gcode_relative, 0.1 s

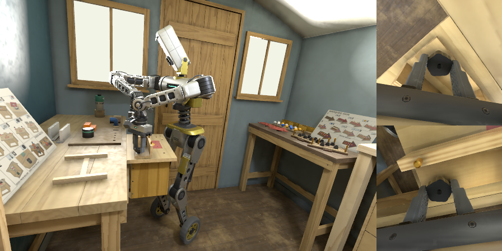R 344 -48 917, 0 1 -100, 51 86 0, 36. L 486 205 916, 0 0 -100, 13 -99 0, 36. Base. Camera 941 885 1251, -73 -63 -25, -67 74 10

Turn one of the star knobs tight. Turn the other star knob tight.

T1 G91 G1 X-0.4 Y0.3 Z-0.1 A0.0 B0.0 C-12.5 S32.5
T2 G91 G1 X-0.4 Y0.3 Z-0.1 A0.0 B0.0 C-12.6 S32.5
